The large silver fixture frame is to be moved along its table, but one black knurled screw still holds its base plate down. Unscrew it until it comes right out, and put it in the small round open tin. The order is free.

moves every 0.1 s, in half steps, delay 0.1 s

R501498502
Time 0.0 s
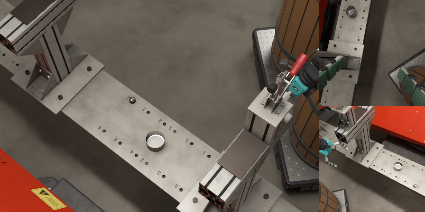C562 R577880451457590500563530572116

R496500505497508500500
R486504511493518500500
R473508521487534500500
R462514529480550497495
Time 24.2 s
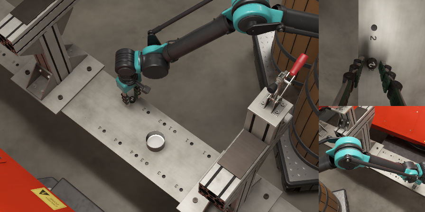C562 R454946493500600500413500451035

R501498502500610500500
R502496499500610500500
R502496499500610500500
R501496502500608500500
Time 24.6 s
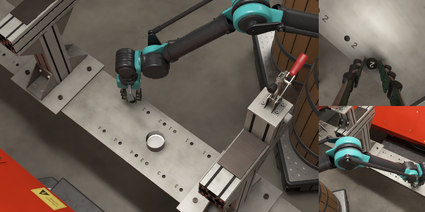C562 R454946492500600500405500532035

R501498502500610500500
R501498502500602500464
R502496499500558500500
R502496499500510500500
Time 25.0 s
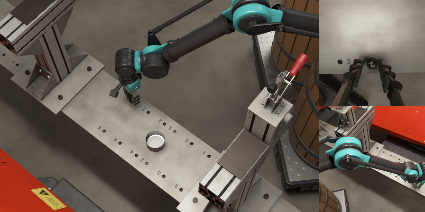C562 R454946492500600500445500584035

R501496502500490500500
R501498502500480500500
R502496499500444500500
R502496499500408500500
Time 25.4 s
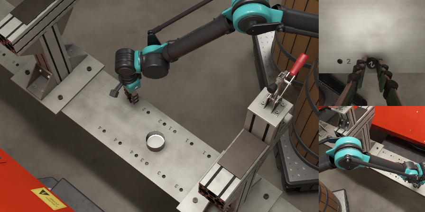C562 R454946493500600500428500570023

R502496499498392501500
R502496499498390501500
R502496499500388500500
R502496499500388500500
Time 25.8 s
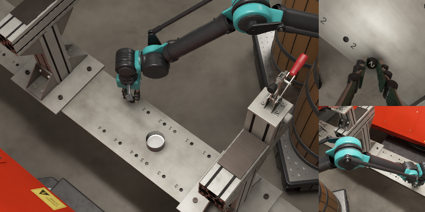C562 R454946493500600500400500495023

R502496499500388500500
R502494499500388500500
R502494499500390500500
R502494499500390500500
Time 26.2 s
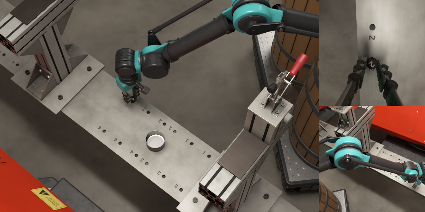C562 R454946493500600500437500423023

R502494499500388500500
R502494499500388500500
R503494500500390500500
R503494500500390500500
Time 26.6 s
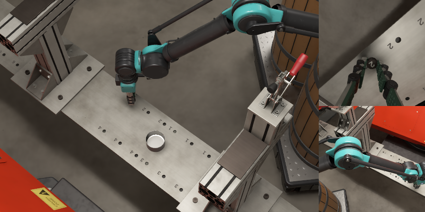C562 R454946493500600500515500401023

R503494500500388500500
R502494499500388500500
R502494499500390500500
R503492500500390500500
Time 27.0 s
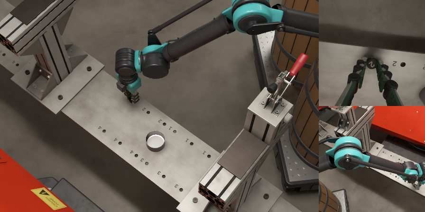C562 R454946493500600500584500445023

R503492500500390500500
R503492500500390500500
R503492500500388500500
R502492499500388500500
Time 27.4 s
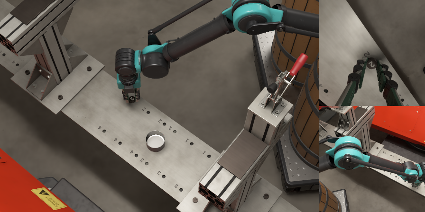C562 R454946493500600500597500526023

R502492499500390500500
R502492499500390500500
R502492499500390500500
R502492499500398500500
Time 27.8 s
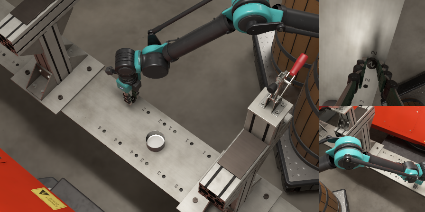C562 R454946493500600500546500589023

R502492499500436500500
R502492499500476500500
hold
hold
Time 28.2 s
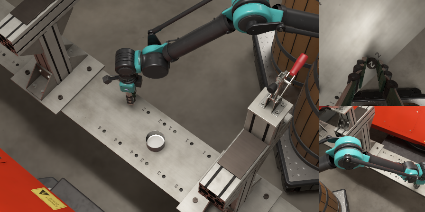C562 R454946493500600500518500598023

R502492499500508500513
R502494499500514500500
R502496499500514500500
R502496499500520500500
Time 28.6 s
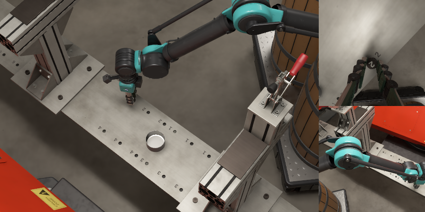C562 R454946493500600500525500597024

R502496499500556500500
R501498502500592500500
R501498502500608500500
R501498502500610500500
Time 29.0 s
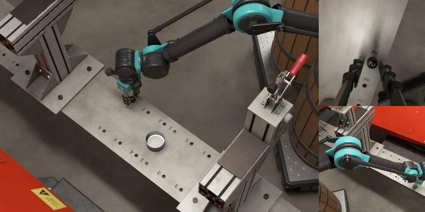C562 R454946492500600500575500566036

R501498502500610500500
R501496502500610500500
R500496500501610502500
R500496500501610502500
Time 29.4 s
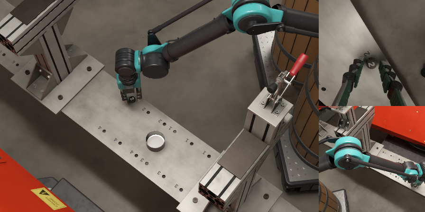C562 R454946493500600500599500489036

R502498499498610501500
R501498502498610501500
R501496502500610500500
R501496502500610500500
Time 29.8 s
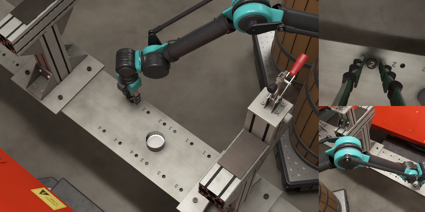C562 R454946493500600500558500419036

R502496499500610500500
R502496499500610500500
R501498502498610501500
R501498502498610501500
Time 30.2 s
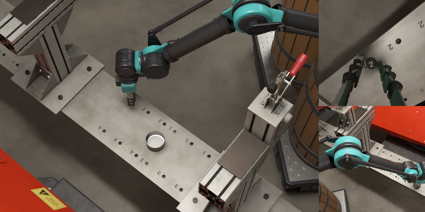C562 R454946492500600500478500402036

R501496502500610500500
R500496500500608500500
R500498500498608501500
R503498500498610501500
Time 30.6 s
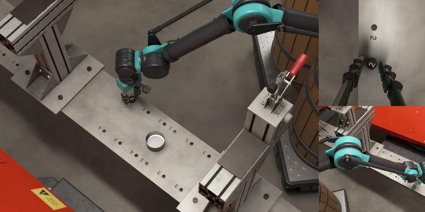C562 R454946492500600500413500450036

R503496500500610500500
R501496502500610500500
R500496500498610501500
R501498502498610501500
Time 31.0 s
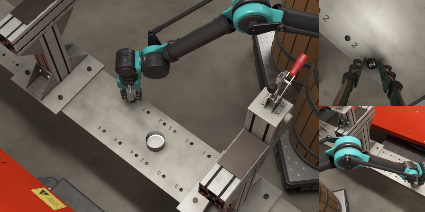C562 R454946492500600500405500531036

R501498502500610500500
R500496500500602500464
R502496499500558500500
R503496500500510500500
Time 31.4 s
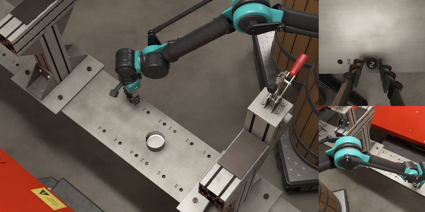C562 R454946492500600500445500584036

R501498502500490500500
R500498500500480500500
R502496499500446500500
R502496499500408500500
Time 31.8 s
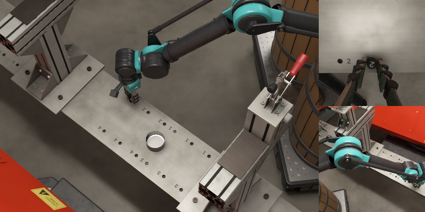C562 R454946493500600501429500570024

R502496499500392500500
R502496499500388500500
R502496499499388498500
R502496499499388498500
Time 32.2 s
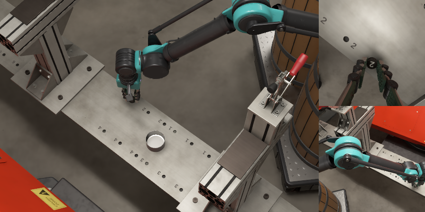C562 R454945493500600500400500495023

R502496499500388500500
R502494499500390500500
R502494499500390500500
R502494499500388500500
